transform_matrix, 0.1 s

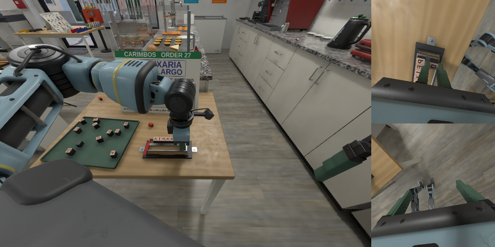R 400 -220 214, 0 0 -100, 0 -100 0, 110. L 451 153 60, 1 0 -100, -92 -39 -1, 19. Base. Camera 210 33 442, 64 29 -71, 41 -91 0
right matrix: 1.000 0.000 -0.002 0.400 0.000 -1.000 -0.003 -0.220 -0.002 0.003 -1.000 0.214; gripper: 0.110
left matrix: 0.395 -0.919 0.006 0.451 -0.919 -0.395 0.003 0.153 -0.001 -0.007 -1.000 0.060; gripper: 0.019
base: 0.000 0.000 0.000

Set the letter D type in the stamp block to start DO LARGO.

right matrix: 1.000 0.001 -0.002 0.400 0.000 -1.000 -0.003 -0.220 -0.002 0.003 -1.000 0.214
left matrix: 0.395 -0.919 0.007 0.451 -0.919 -0.395 0.004 0.152 -0.001 -0.008 -1.000 0.055; gripper: 0.013
